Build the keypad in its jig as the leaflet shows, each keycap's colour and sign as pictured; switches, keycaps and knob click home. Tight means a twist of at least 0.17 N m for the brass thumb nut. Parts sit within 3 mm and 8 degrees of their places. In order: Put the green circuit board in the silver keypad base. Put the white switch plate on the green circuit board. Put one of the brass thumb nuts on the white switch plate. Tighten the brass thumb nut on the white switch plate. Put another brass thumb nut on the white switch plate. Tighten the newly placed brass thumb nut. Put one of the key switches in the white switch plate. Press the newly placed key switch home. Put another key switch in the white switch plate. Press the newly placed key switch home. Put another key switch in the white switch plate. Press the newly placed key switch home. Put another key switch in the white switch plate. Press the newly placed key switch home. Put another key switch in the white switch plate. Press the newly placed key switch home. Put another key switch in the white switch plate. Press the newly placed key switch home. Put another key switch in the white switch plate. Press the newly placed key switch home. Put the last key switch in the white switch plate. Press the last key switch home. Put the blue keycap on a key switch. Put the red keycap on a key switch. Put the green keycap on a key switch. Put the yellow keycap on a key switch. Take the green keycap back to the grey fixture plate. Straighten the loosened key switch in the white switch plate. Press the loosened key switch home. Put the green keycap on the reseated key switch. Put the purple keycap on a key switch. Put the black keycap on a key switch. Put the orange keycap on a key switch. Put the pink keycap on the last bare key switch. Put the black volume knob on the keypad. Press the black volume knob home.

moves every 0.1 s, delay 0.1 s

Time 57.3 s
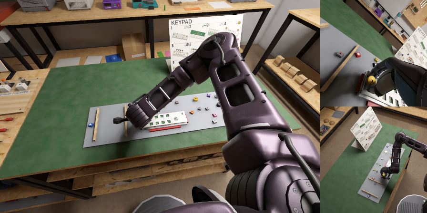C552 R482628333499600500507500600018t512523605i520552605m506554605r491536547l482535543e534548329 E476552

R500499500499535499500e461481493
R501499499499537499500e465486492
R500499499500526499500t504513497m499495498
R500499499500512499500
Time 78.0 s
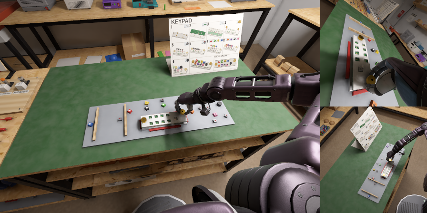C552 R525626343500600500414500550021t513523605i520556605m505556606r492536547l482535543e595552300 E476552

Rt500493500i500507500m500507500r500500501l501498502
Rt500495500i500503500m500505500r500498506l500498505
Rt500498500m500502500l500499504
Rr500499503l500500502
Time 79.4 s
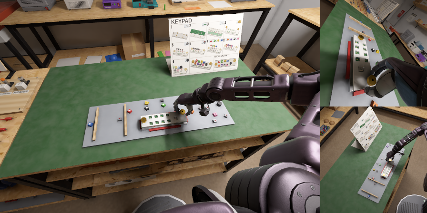C552 R524627344500600500414500550032t513517605i520561605m506562606r492534556l482533550e595553301 E476552

R494500503
R493500494
R493499491
R491499492
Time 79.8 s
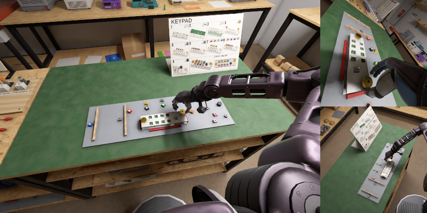C552 R523627346500600500414500550034t511515605i520561605m506562606r492534556l482533550e593552303 E476552

R489499494t504504499
R487500497t505506499
R485500501t506509499
R485499507t505512499
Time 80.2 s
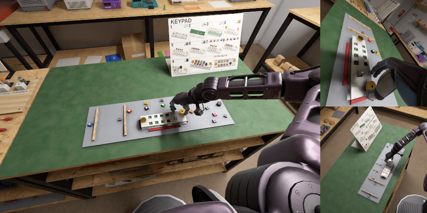C552 R520627344501600500414500550039t510510605i520561605m506562606r492534556l482533550e591552304 E476552

R487499514t502514499
R497499519t498515499
R511500520t494511499
R519501511t493504499
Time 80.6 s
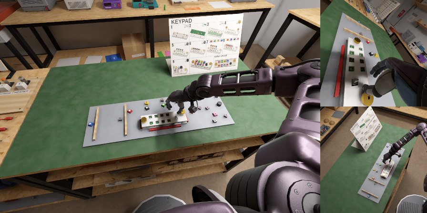C552 R516626348500600500414500551028t520521604i520561605m506562606r492534556l482533550e588552309 E476552

R519501496t495499500
R511499486t497494501
R503499484t499492501
R497499486t502492501
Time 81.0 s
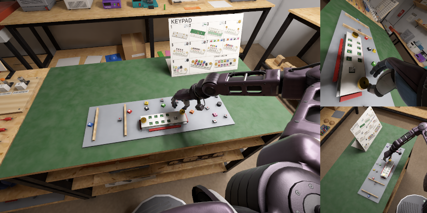C552 R522627349500600500414500550025t511524603i520561605m506562606r492534556l482533550e592552304 E476552

R494500488t504493501
R492500490t507495501
R490499493t508499501
R487499496t508503501
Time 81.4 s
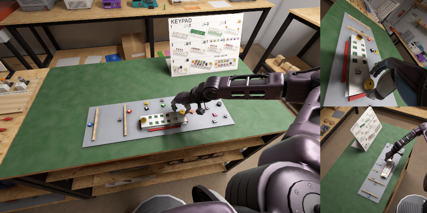C552 R522627345501600500414500550037t508512604i520561605m506562606r492534556l482533550e593553303 E476552

R485499501t507506500
R486500508t505509500
R488500515t502511499
R497500518t498510499
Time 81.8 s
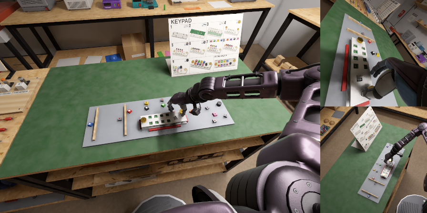C552 R517626345500600500414500550038t518511605i520561605m506562606r492534556l482533550e590553306 E476552

R510499519t495509499
R519500511
R520501497500499500500t491498500
R514501486t491494501
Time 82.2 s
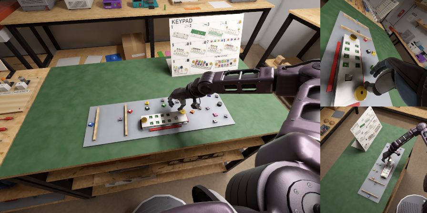C552 R520626351500600500414500551023t519526603i520561605m506562606r492534556l482533550e590552307 E476552

R505501483t493491501
R498500485t497490502
R494500488t501490501
R492500490t505493501
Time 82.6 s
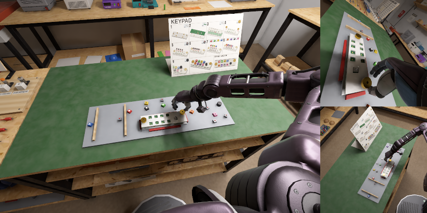C552 R522626346500600500413500550028t505521603i520561605m506562606r492534556l482533550e593553303 E476552

R490500493t508496501
R488500496t510500501
R485499500t510504501
R485499507t509509500e489496512
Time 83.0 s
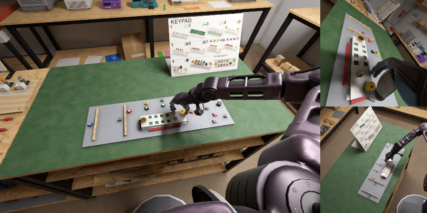C552 R520627344500600500413500550041t508508604i520561605m506562606r492534556l482533550e592553304 E476552

R487499515t506512500
R496499519t501514499
R509500520t497514499
R519501512t494510499
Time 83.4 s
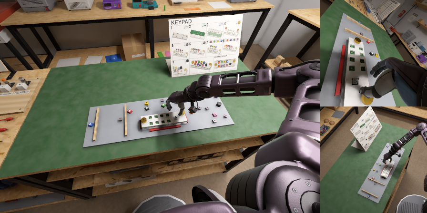C552 R516627348500600500413501550035t524514605i520561605m506562606r492534556l482533550e588553309 E476552

R521502498t492502500
R514502486t491496501
R505501483t491490502
R499501484t495486503
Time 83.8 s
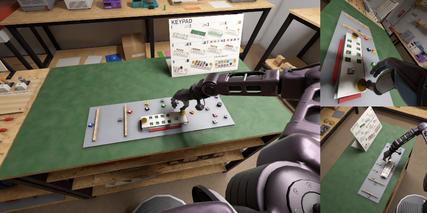C552 R522627349500600500413500550018t514531602i520561605m506562606r492534556l482533550e592553304 E476552

R495500486t499484503
R493500488t505485502
R490500491t509490502
R488500496t511497501
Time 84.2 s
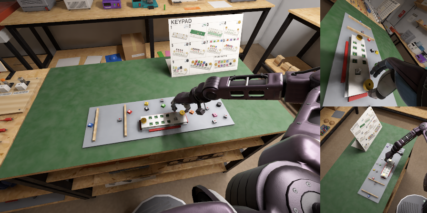C552 R521627345500600500413500550035t503514604i520561605m506562606r492534556l482533550e592553303 E476552

R485500501t511502501
R486500507t509507500
R488499514t506511500
R496499518t502514499
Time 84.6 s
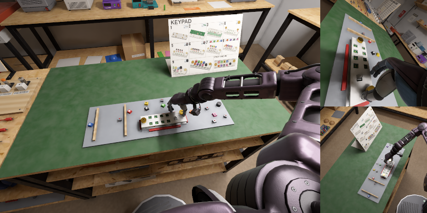C552 R517627345501600500413501550044t516505605i520561605m506562606r492534556l482533550e590553307 E476552

R508499520t498516499
R519500513t492514499
R526501501t488507500
R521502486t489498501
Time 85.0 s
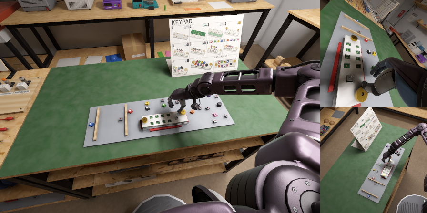C552 R520627351500600500413500550024t523525603i520561605m506562606r492534556l482533550e590553307 E476552

R511501476t491491502
R501500476t494488502
R496499486t499489502
Rt502493501
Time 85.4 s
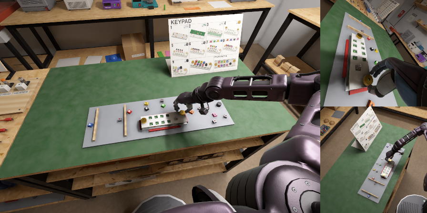C552 R524627344500600500413500550027t508522603i520561605m506562606r492534556l482533550e594554301 E476552

Rt503497501
Rt503500500
R500500499
hold
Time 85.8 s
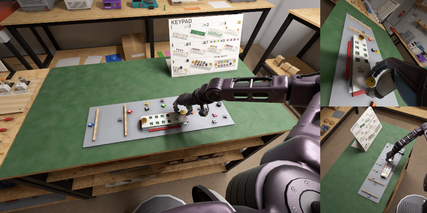C552 R524627343500600500413500550033t511516605i520561605m506562606r492534556l482533550e595554301 E476552

R499500499500501500500t501505500i500490500m500494499
Rt501510500
R500500499500502500500t501505500i500496500m500494500
R500500499500503500500t500499500i500497500m500495500
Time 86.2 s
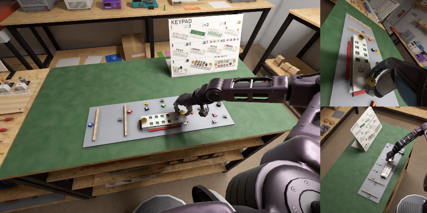C552 R524627343500600500414500551023t512520605i520555605m506557605r492534556l482533550e595554301 E476552

R500500500500507500500t500501499i499500500m500498500
R499500500500511500500t501506498i500497499r500500499
R500500499500518499500t501511498i499496499m499498499r500500497l500500498
R500500499500526499500t501512497i500495498m499497498
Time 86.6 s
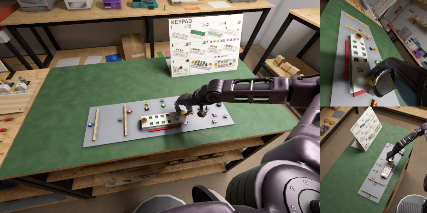C552 R525627343500600500418500558021t512521604i520554605m506554605r492534555l482533550e595554300 E476552

R499500500500534500500t502511498i499494499l501500498
R499500500501539500500i499493498m500495498r500500498l501501498
R499499500501541500500r500500498
R499500501501540500500t502511497r500500498l500500498
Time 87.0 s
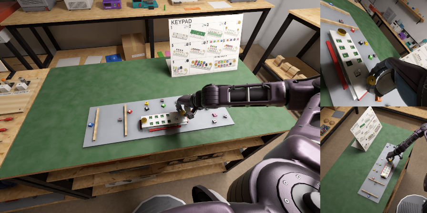C552 R525627343501600499449501586018t512523604i520553605m505554605r492534552l483533548e594556302 E476552

R499500501500539500500r500500498l500500498
R500499500500537500500r500500498e478503521
R500500500500533500500
R498500499500527500500t502510498i499495499m500497499r500501498l500500498e477491521
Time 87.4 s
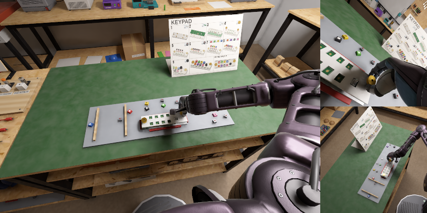C552 R525627344500600499499501600018t512523604i520553605m505554605r492534550l482534545e588559308 E476552

R499500499500518500500t502509498e479484518
R500499500500509499500t502509498l500501498
Rt502508498r499501499
Ri499496499m500497499
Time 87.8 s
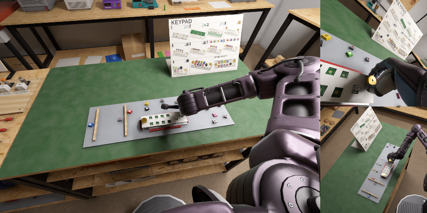C552 R525628343500600500526500597018t512523604i520552605m505554605r492535548l482534543e580555315 E476552

hold
Rt501507499
Rt500502500i500499500m500499500
R500500499500498500500t500499500i500501500m500501500
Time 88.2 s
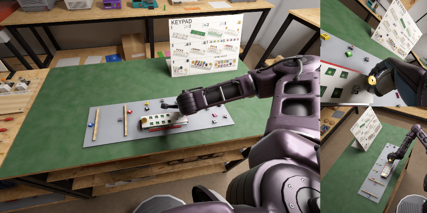C552 R525628344500600500526500597018t512522604i520552605m505554605r491535547l482535543e580555315 E476552

R500500499500495500500t500497500i500503500m500504500
R500500499500489500500t500496500i500505500m500505500
R499500499500478500500
R499500499500466500500
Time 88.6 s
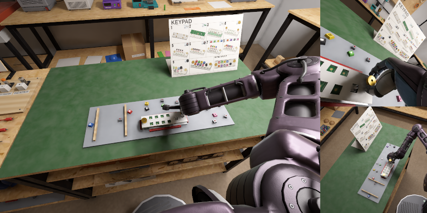C552 R525628344500600499516500599025t512519605i520556605m505558605r491535547l482535543e582554314 E476552

R499500499500459500500t500498500
R500500499500458500500
R499500499500458501500
R499500499500457501500t499498500e517501480
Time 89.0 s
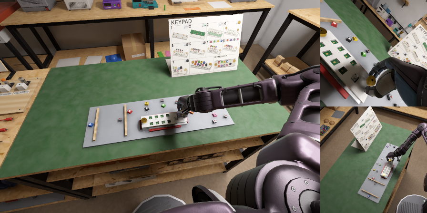C552 R525628344501600499464501593029t513518605i520558606m505559605r491535547l482535543e590554306 E476552

R499500499500459501500
R499500498500461501500t499499499
R499500498500467501500i500495499e501500497
R498499497500471500500t499501500i501492499
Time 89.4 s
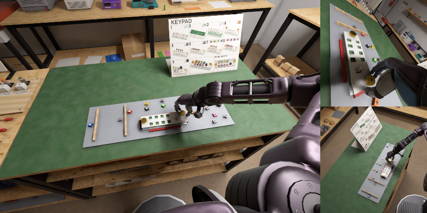C552 R525628344501600500421501562033t512516604i519564606m505559605r491535547l482535543e595553300 E476552

R498499495500472500500t500502500i501491498
R498499494499472500500i502489498
R498500492499469500500i502488497
R498501491499465500500i503487497
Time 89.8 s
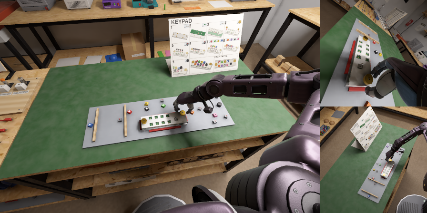C552 R525627345500600501405500530031t512518604i517564606m505559605r491535547l482535543e594553301 E476552

R498501489498457500500i504486497
R499501487497451499500i505486497
R500502484497447499500i505486497
R502504482497446498500i505486498
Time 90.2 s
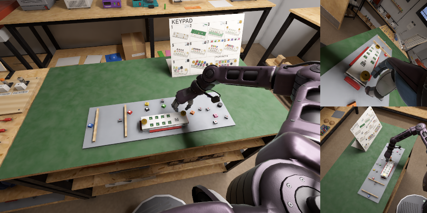C552 R524626346499600503403500477029t512518604i516560605m505559605r491535547l482535543e589554305 E476552

R506507481497447498500i506488498e467503525
R508508482497452497500i505498501r500500501e467501523
R505503494499468499500i502502500l500500501
R499502501499485499500i501507501
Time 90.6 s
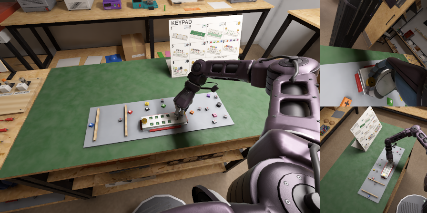C552 R525628343499600501436500423023t512518604i521549603m505558605r491535548l482535543e578556317 E476552

Ri499509501r500500502l500499502
Ri498507501m500501500r500499504l500499503
hold
Rl501499502
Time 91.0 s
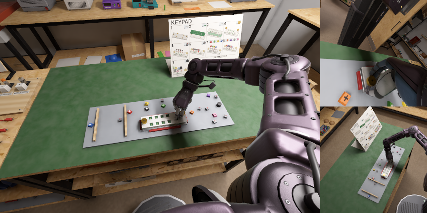C552 R524628343499600500442499419028t512518604i520559605m505558605r491535551l482534546e574556318 E476552

Rt501504501i500496501m500497501r500499504l501499504
R499499499500501500500
R499499499500503499500t501504500i500495500m500496500r500500503
R499500499500505499500t500501500m500499500
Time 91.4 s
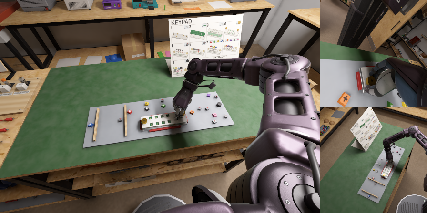C552 R524628343499600500441499419023t512521605i520557606m505556606r491533555l482533549e574556319 E476552

R499500499501508500500t501506499i499497499m500498499r500500499
R499499498501514500500t501510498i499496499m500497499r500500497l500500498
R500499498500522500500t501509498
R499499499500534500500t501509498i500495499m500496499l501500498
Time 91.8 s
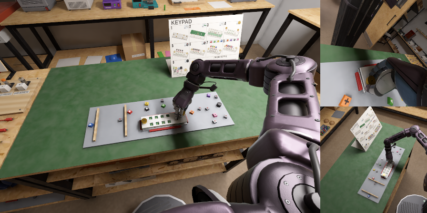C552 R524628343500600501430501428019t512522605i520554605m505554605r492534554l482533549e576556317 E476552

R499500499500544500500t502510498r500500498l501501498e528496479
R500499498500550500500t503511498i499495499r500500498
R500499498500552500500t504512497i499495499m499497499r500500498l500500498
R500500498500548500500r500500498l500500498
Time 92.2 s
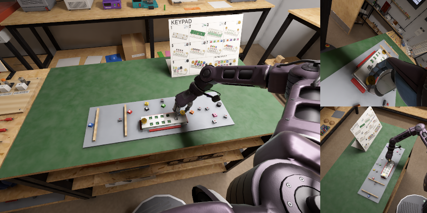C552 R524628344501600500402501480017t510523604i520553605m506552605r492534552l483534547e586555310 E476552

R499500498500544500500t505511497i499494498r500500498
R499500498500539500500r500500498l500500498
R499500498501534501500
R498500498501532500500
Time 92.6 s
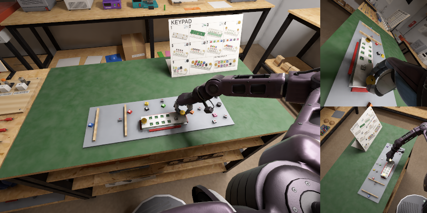C552 R524628344501600499407501536017t510524604i520553605m505552605r492534549l482533544e593553303 E476552

R498500498500532500500t506511497r500501499l500501499
R498500499500535500500
R498500499500539500500
R498499499501543500500
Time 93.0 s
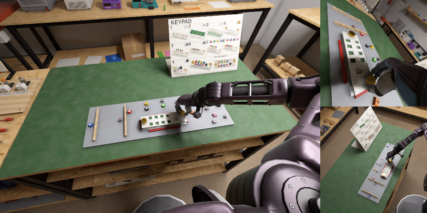C552 R524628343500600499431501573017t510524604i520553605m505552605r492534548l482534543e595555300 E476552

R498499499501544500500r500501499l500501499
R498499499501544500500
R498499500500544499500e477504524
R498499500501538499500
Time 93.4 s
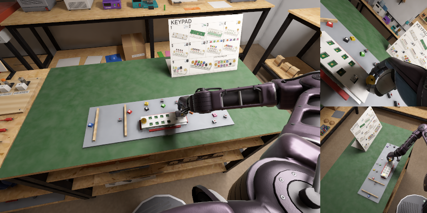C552 R524628343499600499483501599017t511524604i520554605m505552605r492535547l482535543e591557305 E476552

R498499500501530499500
R498499499500524500500e478490519
R499499500500516500500e481485516
hold
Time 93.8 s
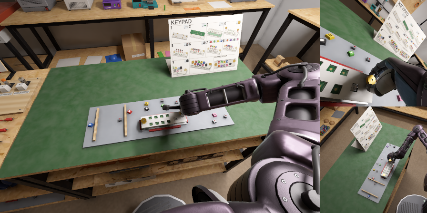C552 R524628343499600499523501597017t512524604i520554605m505553605r492535547l482535542e582558312 E476552

R498499500500502499500
hold
hold
R499499500500499499500t503506499i499496499m500498499
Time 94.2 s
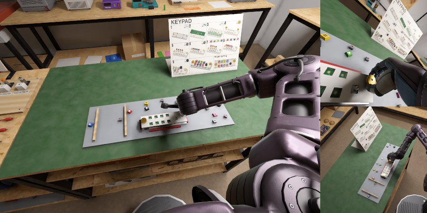C552 R524627344499600499526501597017t512524604i520554605m505552605r492535547l482535542e580554315 E476552

R499499500500498499500t500501500i500499500m500499500
R498499499500494500500t500498500i500502500m500502500
R498499499500488500500t500496500i500504500m500504500
R499499499500476500500t501496500i500505500m500505500
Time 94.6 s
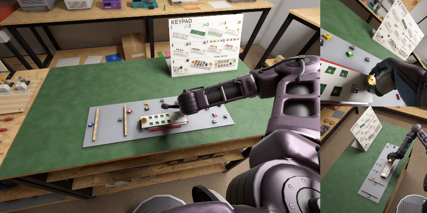C552 R525627343500600499521501598020t511522604i520556605m504554605r492535547l482535542e581554314 E476552

R499500499500465500500
R500500499500459500500m500503500
R500500499501458500500r500500501l500499501
R500499500501458501500m501502500r500499505l500498504
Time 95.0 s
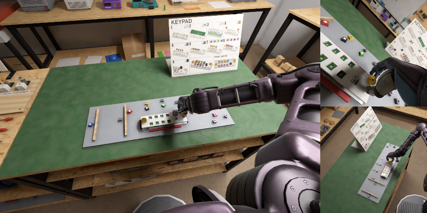C552 R524627344501600499475501597028t512519604i520560606m504558605r492535547l482535542e589554308 E476552

R499500499500458500500r500499504l501497504
R499499499500460500500t501500500l501499505e509499488
R499500499500462500500r500500502
R500500500500468501500e502501496
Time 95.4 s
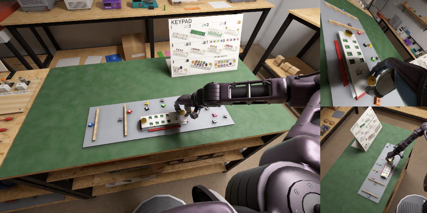C552 R524627343501600499428501569029t512519604i520560605m505560605r492534551l482533547e594553302 E476552

R499500500500471501500r500500502l500500501
R499500500500473500500r500500502l500500501
R499499499500473500500
R499499499500470500500l500500501
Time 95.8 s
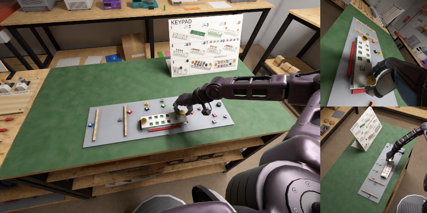C552 R524628344500600500407500536029t513519604i520560605m505560605r492534554l482533549e594553302 E476552

R499500498500466500500r500500501
R498500498500459500500
R498499499500453500500
R498499499500451501500
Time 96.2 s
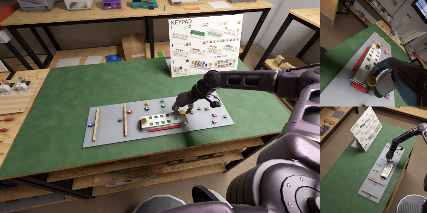C552 R524628343501600500401501489029t513519604i520560605m505560605r492534555l482533550e590555306 E476552

R499499499500451500500
R499500499500452500500e468502525
R499500499500455500500
R499499499500470500500
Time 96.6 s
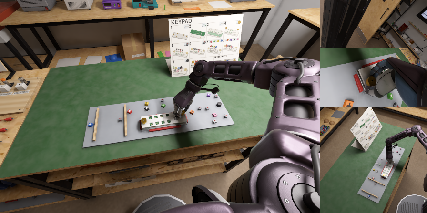C552 R524627343499600500428499431029t513519604i520560605m505560605r492534555l482533550e580556315 E476552

hold
R501500498m500503501
hold
Rm500503501
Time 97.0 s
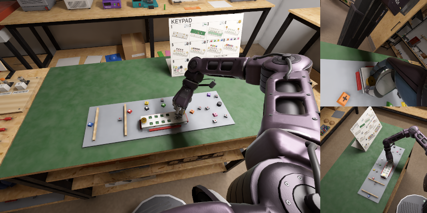C552 R524626343499600500442499419028t513519604i520560605m505559605r492534555l482533550e574556318 E476552

Rm500503501
Rt500505500i500494500m500497501
R499500499500501499500m500496500
R498500500501503499500i500494500m500495500
R498499500501505499500t500501500i500499500m500499500
R498499499500508500500t500505499i500498499m500498499
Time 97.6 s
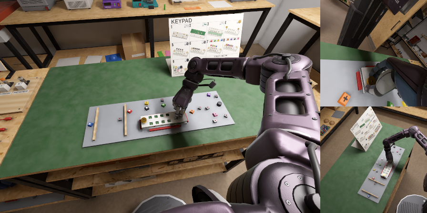C552 R524627343500600500441500420021t513521605i520555606m505556605r492534555l482533550e574556318 E476552

R499499499500515500500t500509498i499497499m500497499r500500497l500500498
R499500499500523500500t500506498i500498499m500498499l501500498
R499500499500534500500t500506499i500498500m500498500
R499500499500544500500t501507498i500497499m500497499r500500498l501500498
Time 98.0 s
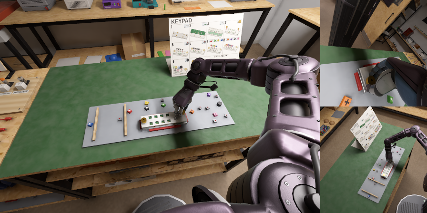C552 R524626343501600500427500432019t513522604i520554605m505554605r492534553l482533548e578556316 E476552

R499499499500550500500t502509498i499496499r500500498e530493476
R499499499501551500500r500500498l500500498
R499500499501549500500t503510498i499496499m500497499r500500498l500500498
R499500499500545500500t503511498i499495499m500496499r500500498
